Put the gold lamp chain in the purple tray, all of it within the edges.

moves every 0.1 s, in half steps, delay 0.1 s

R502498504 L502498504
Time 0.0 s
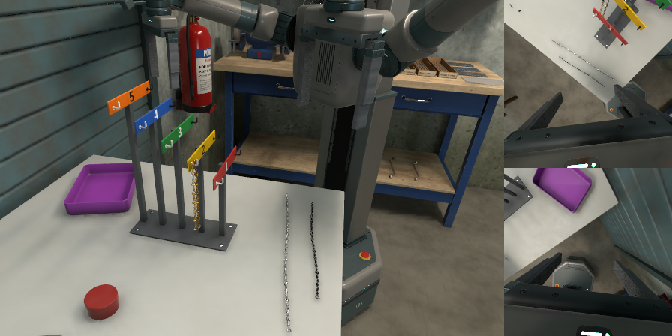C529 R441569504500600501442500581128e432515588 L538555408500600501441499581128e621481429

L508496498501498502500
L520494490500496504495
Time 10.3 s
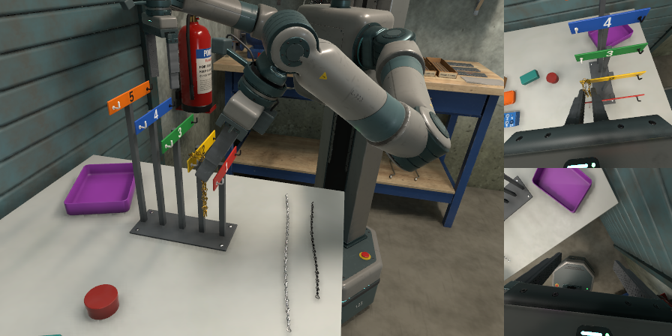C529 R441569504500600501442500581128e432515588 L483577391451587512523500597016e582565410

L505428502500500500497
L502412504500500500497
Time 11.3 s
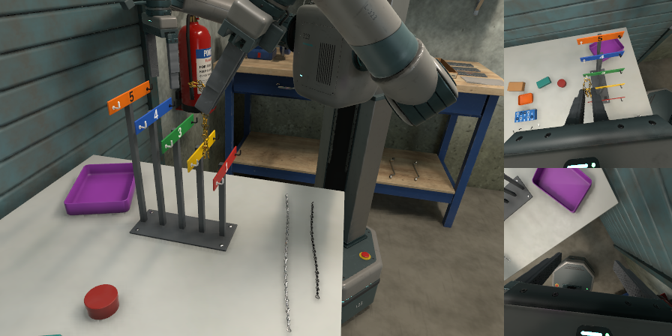C529 R441569504500600501442500581128e432515588 L483546391451587512524500597016e578541409

hold
hold
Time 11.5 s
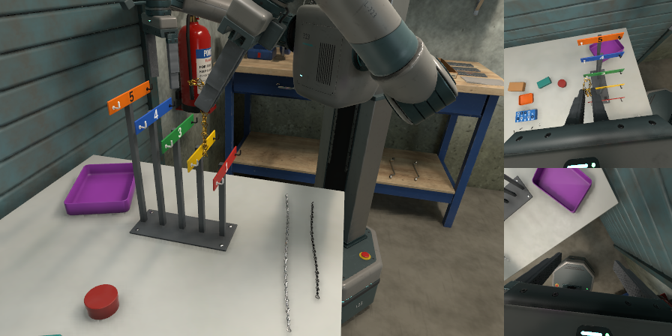C529 R441569504500600501442500581128e432515588 L483546391451587512523500597016e577541409

hold
hold
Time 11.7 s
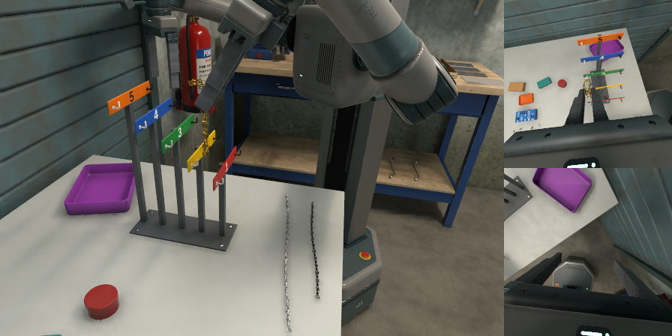C529 R441569504500600501442500581128e432515588 L483546391451587512523500597016e577541409

hold
hold
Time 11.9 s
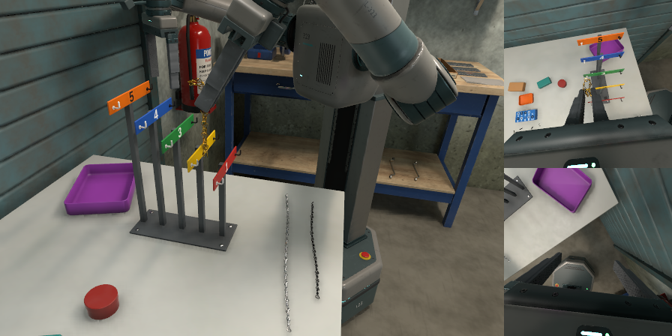C529 R441569504500600501442500581128e432515588 L483546391451587512523500597016e577541409

hold
hold
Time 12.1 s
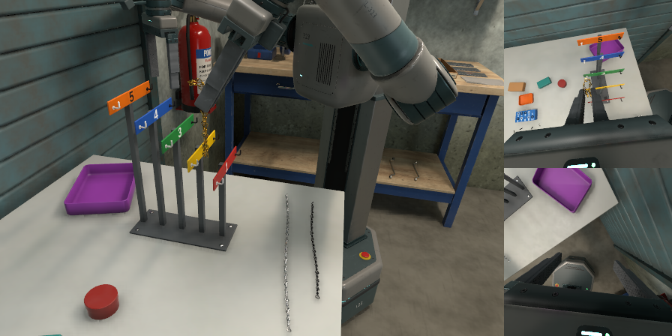C529 R441569504500600501442500581128e432515588 L483546391451587512523500597016e577541409

hold
hold
hold
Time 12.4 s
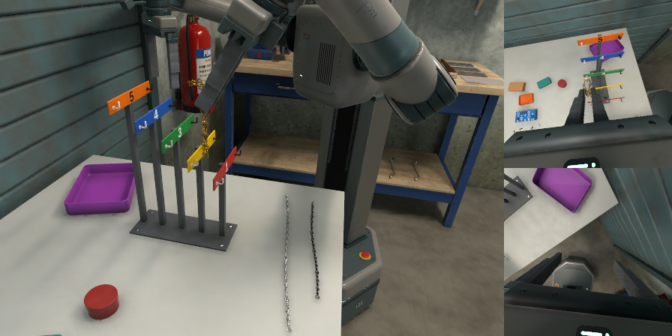C529 R441569504500600501442500581128e432515588 L483546391451587512523500597016e577541409

R500498513 L501490515497498499500e504490500
R497498526 L502482530497496499500e513480498
R495498543 L503468555496494497497e509478500
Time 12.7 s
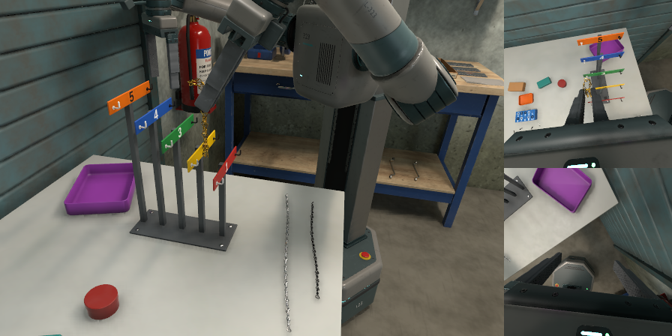C529 R441569504500600501442500581128e432515588 L483546391451587512523500597016e578540409

R493498557 L505458576494494496497e507468501
R491498567 L504448597493492495497e502454504
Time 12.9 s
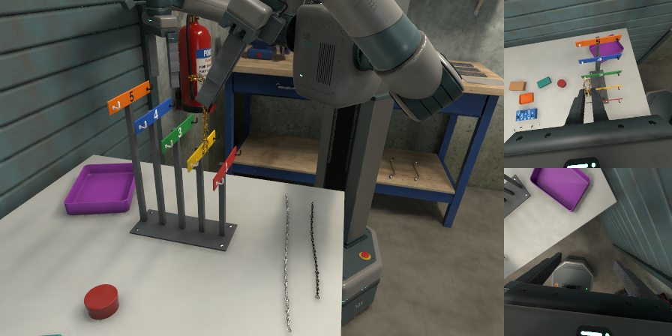C529 R441569506500600501442500581128e432515591 L483544393452587510522501598016e579538409

R491498567 L503442608493490495497e507436505
R494498559 L501444616493490495497e494434510
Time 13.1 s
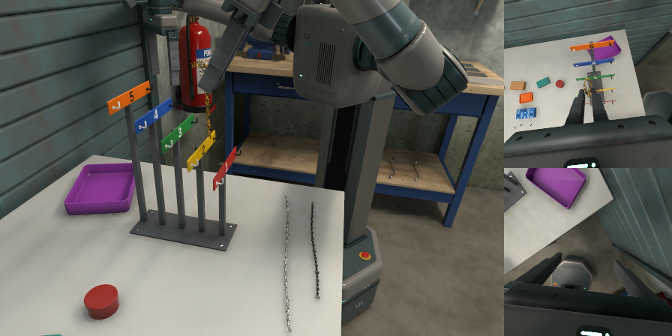C529 R440569513500600500442500581128e431515596 L484540402453588506519503598015e580535409

R496498545 L495452619493488495497e489428514
R497500526 L480472620492488493497e463440521
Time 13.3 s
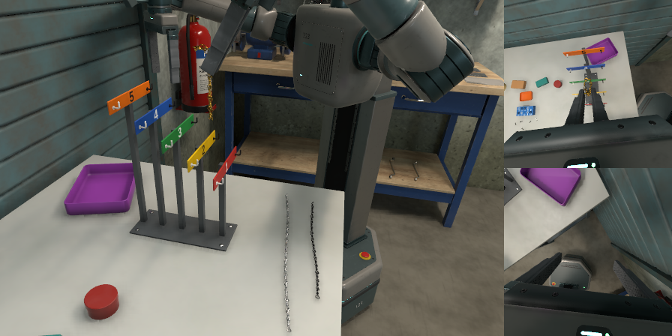C529 R439569518500600500442500581128e430516602 L484535411454589503516505599015e581529409

L463494617492488493497e441454525
L446522606492486493497e424478527
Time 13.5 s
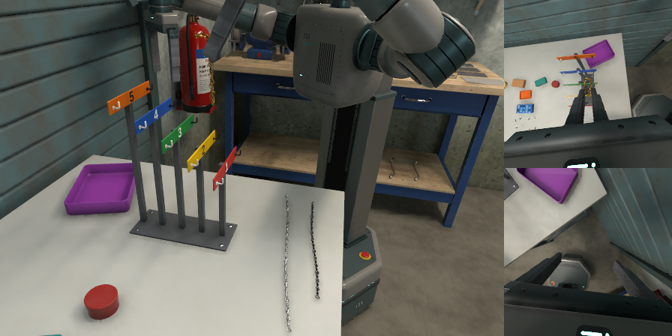C529 R439569521500600500442500581128e430516604 L483532422456590499512508599015e579523411

L434546592490486494497e414492530
R501498502 L427564577490488494497
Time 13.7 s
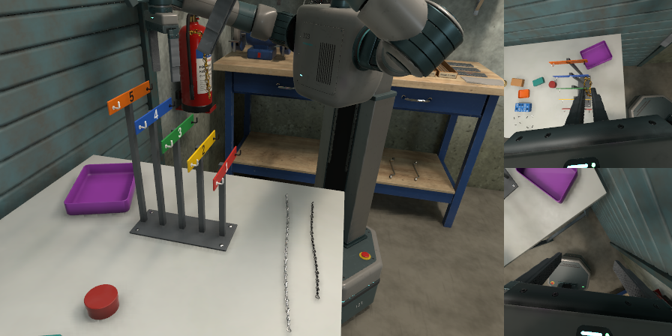C529 R438569521500600500442500581128e430516604 L478533431458591494509510599015e573520413

L423574566490488494497
L420582554493488495497
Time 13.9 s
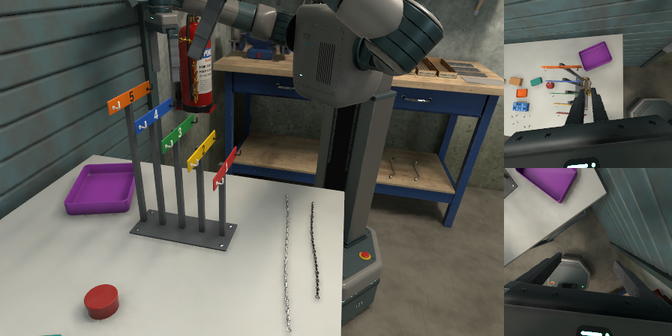C529 R438569521500600501442500581128e430516604 L472538438460591490505513599015e566520415

L417586544493488495497
L414586534491488496497
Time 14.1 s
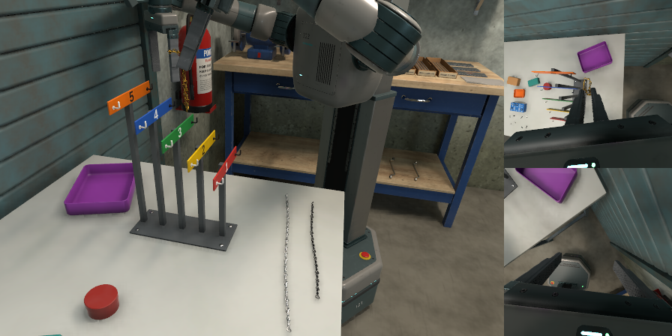C529 R438569521500600501442500581128e430516604 L465545442463592486502515599015e558522418

L412586526491488496497
L412582517491490496497
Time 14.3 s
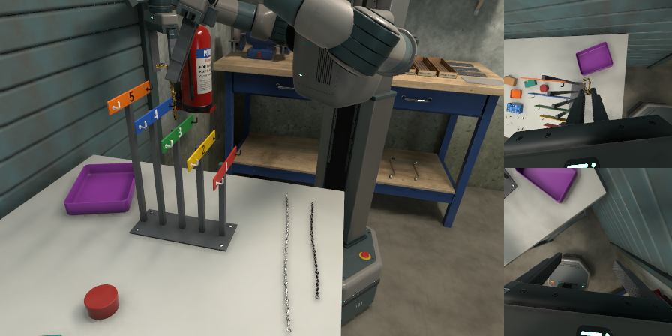C529 R438569521500600501442500581128e430516604 L457553445465592483498517598015e551524422

L412578509491490496497
L411574498491490496500e426526553
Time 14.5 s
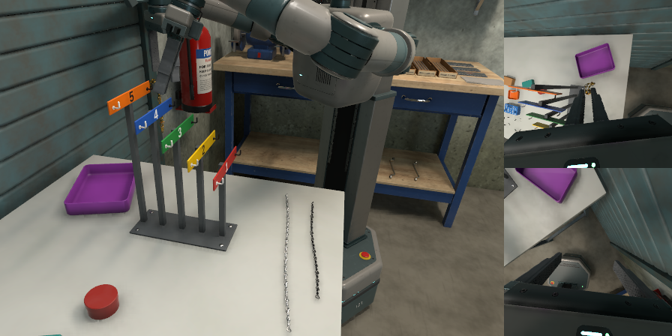C529 R438569521500600501442500581128e430516604 L452558447467592480496519598015e544527425

L410572487492490497500e429524554
L410568476492490497500
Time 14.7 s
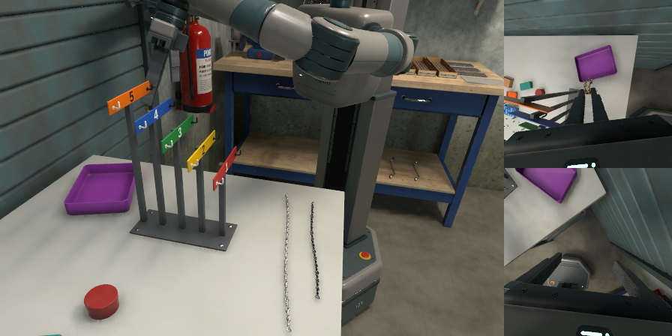C529 R438569521500600501442500581128e430516604 L442567447470592477493522597015e537529430

L410564469490492498500
L414560467490492498500
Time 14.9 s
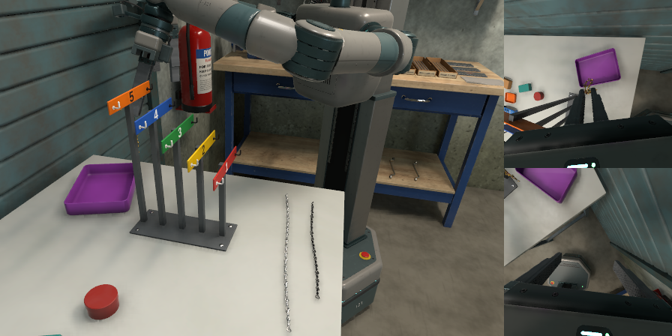C529 R438569521500600500442500581128e430516604 L434573446472592474490524597015e531531435

L421556468490492498500
R503498501 L438542475493492499500
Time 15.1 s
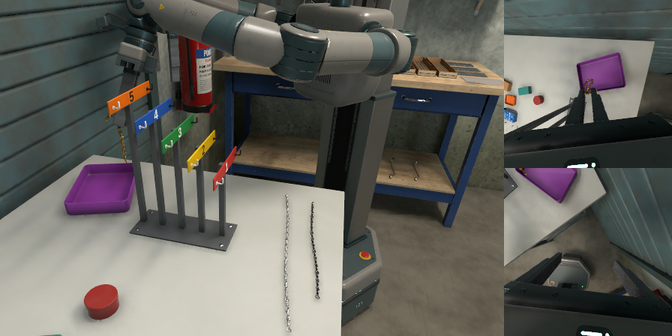C529 R438569521500600501442500581128e430516604 L428577444474592472489526596015e525533440

L457530481
L478516487496498500500
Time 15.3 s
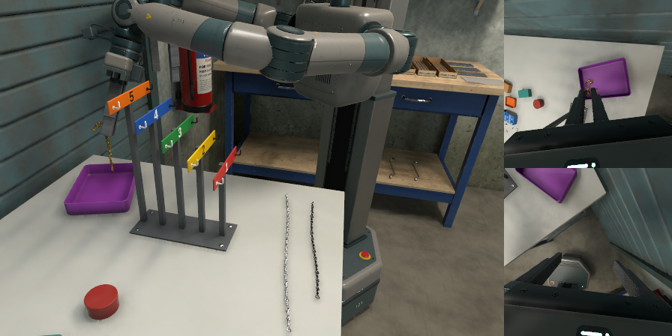C529 R438569521500600501442500581128e430516604 L420583441476592469486529595015e519535446

hold
hold
